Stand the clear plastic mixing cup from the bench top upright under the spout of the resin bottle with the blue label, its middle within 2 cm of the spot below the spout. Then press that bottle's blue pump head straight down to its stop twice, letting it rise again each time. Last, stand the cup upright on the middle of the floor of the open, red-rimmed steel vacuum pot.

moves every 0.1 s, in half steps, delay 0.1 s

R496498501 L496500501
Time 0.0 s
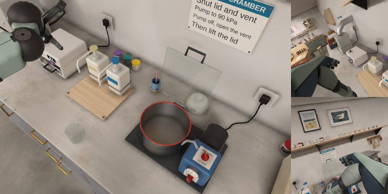C552 R466604263484529594593474524081t513490603i518589604m503590605r489590602e424618149 L425607388522592532582500443080t513510603i518411604m503411605r489410602e395576303

Lt500501500i500498500
Lt500507497i500492496m500495498r500498499
Lt500514493i500486492m500490494r500492496
Lt499517489i500481487m500482488r500488493
Lt500515488i500485489m500486490r500482487
Lt499509491i500490491m500491493
Lt501504495i500495495m500494495
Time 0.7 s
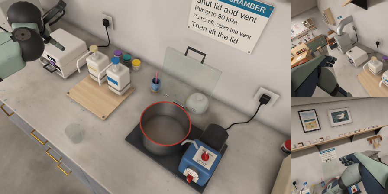C552 R466604263484529594593474524081t513490603i518589604m503590605r489590602e424618149 L425607388522592532582500443080t512527594i518395595m503395596r489398595e395576303

Lr500496497
Li500501501m500499500r500500501
L500504506500504500500t500497504i500506505m500505505r500504504e504504490
L503512514500508500500t499493506i500509507m500509507r500508506e506508472
L504526522501516497500t500490508i500511508m500512508r500511507e501506470
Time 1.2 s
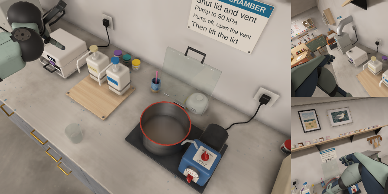C552 R466604263484529594593474524081t513490603i518589604m503590605r489590602e424618149 L425608389523592531582500442080t513530590i518392592m503391593r489390590e396577302

L507540529501526497500t500490507i500507505m500506504r500506504e494502481
L510550537500532496500i500507504m500505504r500505504e493498498
L515556544500536496500t500495503m500504502r500504503e495496515
L516558545500538496500t500498502i500504502m500502501r500504503e494492528
R499500503 L518560545500538494500t500495501i500509503m500505501e493492537
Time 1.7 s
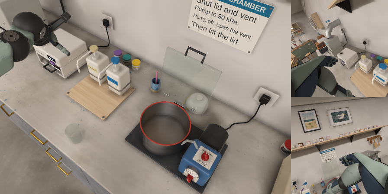C552 R466604263484529594593474524081t513490603i518589604m503590605r489590602e424618149 L429619396531591525566498425080t513518599i518404600m503402601r489401597e395577299

L514558540500536494500t500503498i500500501m500501501e493492542
L509558533500536496500t500501499i500498499r500501500e494492543
L505558528500538496500t500496501i500501500m500501500e492494546
L503560525500538496500t500483505i500509502m500506501e495496547
L501560519500538496500t499500500i500498499m500499499e504500543
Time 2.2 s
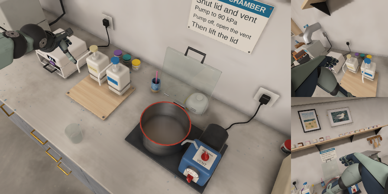C552 R467604263484529594593474524081t513490603i518589604m503590605r489590602e424618149 L433635405542590512536495407080t513517600i518406601m503405602r489404599e393575310

L498558512501536497500t500505499m500498500e512504542
L494558507500536496500t500509497e514506542
L489560500500538496500e515508548
L487558494500538496500e514510552
L483558490499536496500e513512555
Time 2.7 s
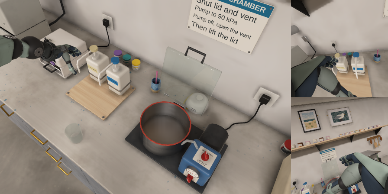C552 R467604263484529594593474524081t513490603i518589604m503590605r489590602e424619149 L433651407547588497502495400080t513516600i518405601m503405602r489404599e395576322

L479560485499536496500e511516560
L479560478500538496500e509520565
L476560473500538496500e508524568
L472558468499536496500e506528571
L467558461499538496500e503534574
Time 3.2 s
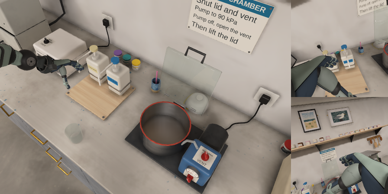C552 R466604263484529594593474524081t513490603i518589604m503590605r489590602e424619149 L429667402547586481469496405080t513516600i518405600m503405602r489404599e398580338

L463560455499538496500e495536575
L462558453500538496500e477534572
L459558450500538494500e462534571
L461556451498536494500
L464554454499534496500
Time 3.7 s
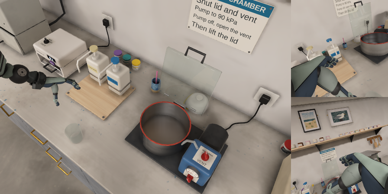C552 R467604263484529594593474524081t513490603i518589604m503590605r489590602e424619149 L419682390542584466438498421080t513517600i518405600m503405602r489404599e393589357

L469544461501528497500
L479530474501520497500
L487516484500512500500
hold
hold
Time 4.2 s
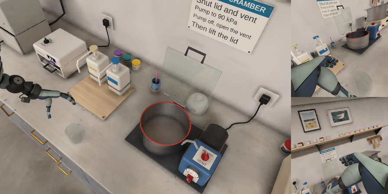C552 R466604263484529594593474524081t513490603i518589604m503590605r489590602e425619149 L413693381535583457423500437080t513517600i518405600m503405602r489404599e387597368

L499498498
hold
L501506497
L503518492
L509536486
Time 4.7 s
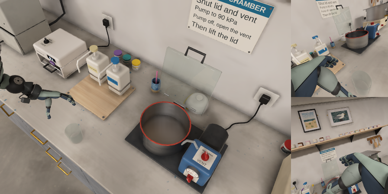C552 R466604263484529594593474524081t513490603i518589604m503590605r489590602e425619149 L413693380535583457423500437080t513517600i518405600m503405602r489404599e387597368

L515552479
L520560475
L522562470
L522556468e514550529
L521544470e518546523
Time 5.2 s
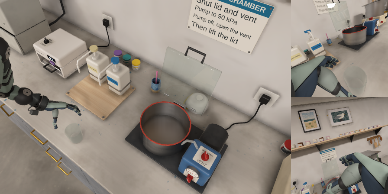C552 R466604263484529594593474524081t513490603i518589604m503590605r489590602e425619149 L418707375535583457423500437080t513517600i518405600m503405602r489404599e387607376

L518536474
L515526479
L507516486500502500500
hold
hold
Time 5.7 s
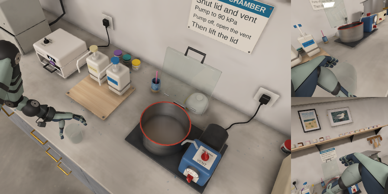C552 R466604263484529594593474524081t513490603i518589604m503590605r489590602e425618149 L422716369535583457423500437080t513517600i518405600m503405602r489404599e388615380

hold
L499498498
Lt500499501i500501501m500502501r500501501
Lt500495503i500505503m500506503r500505503
Lt500492504i500508504m500509503r500508503
Lt500489504i500511504m500511502r500511502
Lt500489503i500511503m500511501r500511501
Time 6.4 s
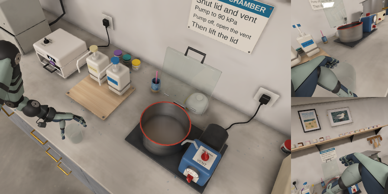C552 R466604263484529594593474524081t513490603i518589604m503590605r489590602e425618149 L422716369534583457422500437080t513512603i518410604m503411605r489410601e389615380

Lt500491501i500509501m500511500r500510501
Li500508500m500511500r500510500
Li500509500m500511500r500511500
Lt500501500i500510500m500501500r500511500
Lt500495501i500501500r500504500
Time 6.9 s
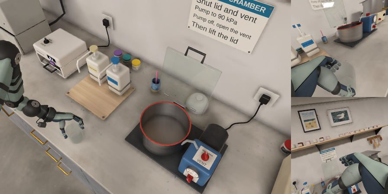C552 R466604263484529594593474524081t513490603i518589604m503590605r489590602e425618149 L422716369534583457422500437066t513503604i518424605m503426605r490426602e389615380

Lt500487502i500501501m500500499
Lt500480501i500503500m500503499
L497496499i500507501m500504500r500502500
L497482499t500487500i499510500m500506500r500503500
L501464502499496498500
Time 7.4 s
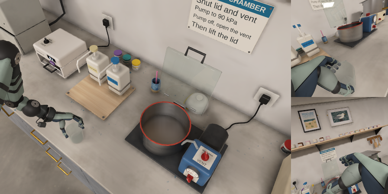C552 R466604263484529594593474524081t513490603i518589604m503590605r489590602e425618149 L422716369534583457422500437062t513498605i518422605m503424605r489427602e389615380

L505454513499486498500r501504500
L508454525502478499500
L511472534502470499500
L516490541500464500500
L518500545500462500500
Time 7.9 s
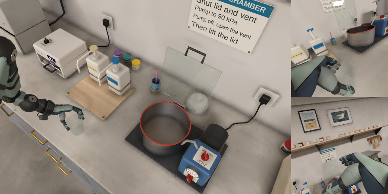C552 R466604263484529594593474524081t513490603i518589604m503590605r489590602e425618149 L425707376542583464435500424062t513499605i517423605m503425605r490429602e392606374

L518500545500462500500
L518500545502462499500
L517500543502464499500
L518498540500464500500
L519498542500462500500
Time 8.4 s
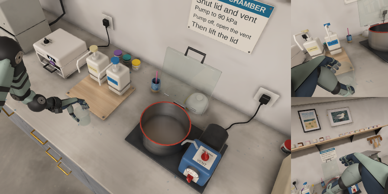C552 R466604263484529594593474524081t513490603i518589604m503590605r489590602e424618149 L430707388552583481465500406062t513499605i517423605m503425605r490429602e398604371

L517500543500460500500
L517500543500462500500t499487501i500508501r500502500
L518500540502464499500
L517498536502466499500
L511498528500474500500
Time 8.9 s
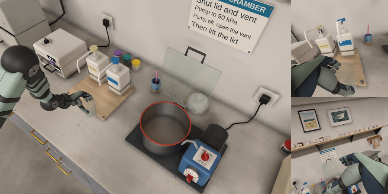C552 R467604263484529594593474524081t513490603i518589604m503590605r489590602e424618149 L435708400555583499498500400062t513499605i518423606m503425605r489429602e414603359

L505498517500482500500
L499498509
hold
hold
hold
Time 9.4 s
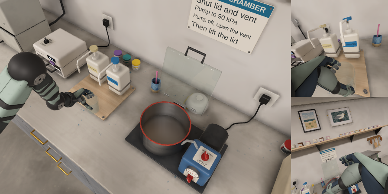C552 R466604263484529594593474524081t513490603i518589604m503590605r489590602e424618149 L437708404555583505509500400063t513499605i518423606m503425605r489429602e421603353

hold
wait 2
L495498498
hold
hold
L499498503
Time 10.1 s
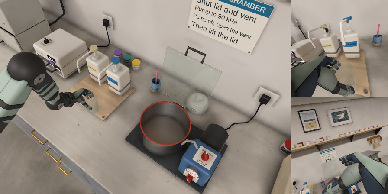C552 R466604263484529594593474524081t513490603i518589604m503590605r489590602e424618149 L437708404555583505509500400063t513499605i518423606m503425605r489429602e421603353

L506500510
L515500522
L526502539
L535506551
L535516551
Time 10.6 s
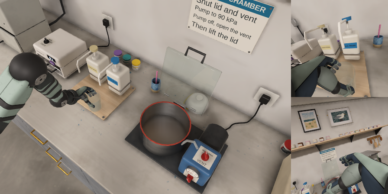C552 R466604263484529594593474524081t513490603i518589604m503590605r489590602e424618149 L440708409555583504509500400063t513499605i518423606m503425605r489429602e421605354

L527524541
L514528525
L506524509
L498514501502498499500
hold
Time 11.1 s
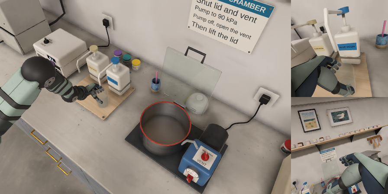C552 R467604263484529594593474524081t513490603i518589604m503590605r489590602e424618149 L446714418555583504508500400063t513499605i518423606m503425605r489429602e423612359

hold
hold
L497502499t499490500i499506500m500503500
L497500499t500497500i500502500m500501500r500501500
L497498499t500501500i500499500m500499500r500499500
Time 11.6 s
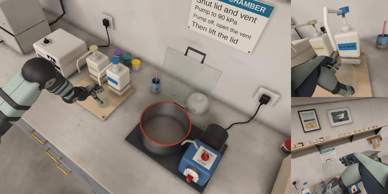C552 R466604263484529594593474524081t513490603i518589604m503590605r489590602e424618149 L446714418555583506509501400063t513499605i518423606m503425605r489429602e424613359

hold
Lt500501500i500499500m500499500r500499500
Li500499500m500499500r500498500
Lt500502500i500497500m500497500r500496500
Lt500506500i500494500m500492500r500491500
Lt500510498i500493499m500488500r500485500
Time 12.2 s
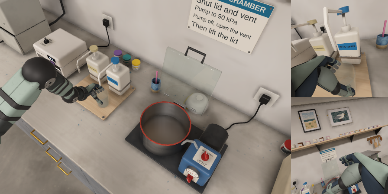C552 R466604263484529594593474524081t513490603i518589604m503590605r489590602e424618149 L446714418555583505509500400069t513503604i518419606m503422605r489425602e424613359

L497496499t500511496i500489496m500486498r500485498
L486484497t500511495i500489495m500488496r500485496
L472470494t500506497m500492497
L452452487m500496498
L437438476
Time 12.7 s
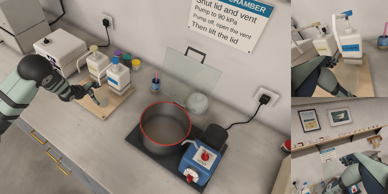C552 R467604263484529594593474524081t513490603i518589604m503590605r489590602e424618149 L442710417555583505509500400080t513516600i518405601m503405602r489405599e422610358

L434438457
L439446444e469446469
L452460450e474460474
L469474465
L485488484
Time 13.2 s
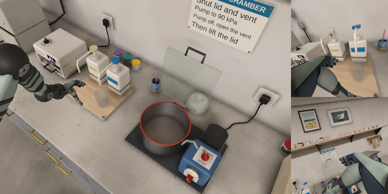C552 R466604263484529594593474524081t513490603i518589604m503590605r489590602e424619149 L428697406555583506509500400080t513516600i518405600m503404602r489404599e413596352

hold
hold
hold
L498482501t500499501i499501501m500502501r500501501
L501462502t500496503i499504503m500505503r500504503
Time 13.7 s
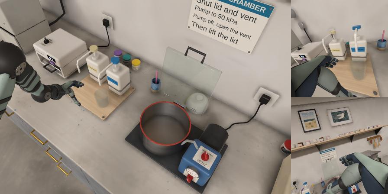C552 R467604263484529594593474524081t513490603i518589604m503590605r489590602e424619149 L427696405555583505509500400080t513516600i518405600m503404602r489404599e411594351

L502434506t500492504i500508504m500508503r500508503
L506410509t500489503i500510504m500510502r500510503
L512398515501500502500t500488502i500511502m500511501r500511501
L524398523t500490501i500509501m500510500r500510501
L544412536t500496500i500509500m500511500r500510500
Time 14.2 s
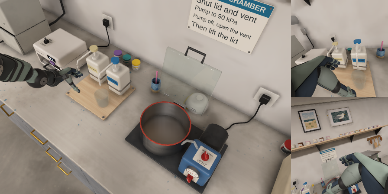C552 R466604263484529594593474524081t513490603i518589604m503590605r489590602e424619149 L430675408555584505509500400074t513504604i518417605m503417605r489416602e407584337

L564434548i500509500m500511500r500511500
L579462559t500497500i500510500m500511500r500511500
L587484562t500493500i500511500r500511500
L590496563500500500500t500490500i500506500m500505500r500505500e546542540
L589500562500500500500t500489500i500505500m500504500r500504500e546546544
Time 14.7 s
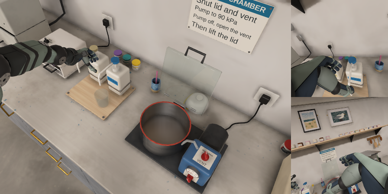C552 R467604263484529594593474524081t513490603i518589604m503590605r489590602e424619149 L449663422554584505509500400053t513497604i518431605m503431605r489432602e411586335

L588502560t500497500i500502500m500501500e539550549
L580508554t500494500i500506500m500503500
L551528536t500499500i500501500m500501500
L522542517m500500501
L505540502t500493500i500502500m500502500
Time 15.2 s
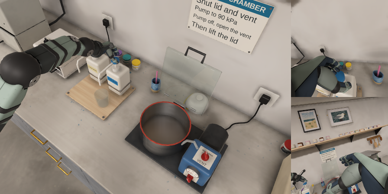C552 R467604263484529594593474524081t513490603i518589604m503590605r489590602e424618149 L468668436553584504509500400040t513489604i518436605m503435605r489434602e420598347

L499530498t500499500i500499500m500500501
L497528497t500497500i500501500m500501500
L497532497t500501500i500498500m500499500
L499534498
L499536498
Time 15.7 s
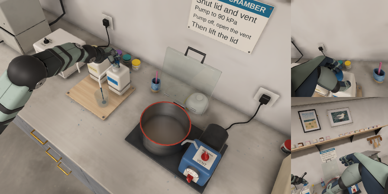C552 R466604263484529594593474524081t513490603i518589604m503590605r489590602e424618149 L469675436554584506509501400038t513486604i518436605m503435605r490434602e423602349

L499536498
L499534498
L499528498
hold
hold
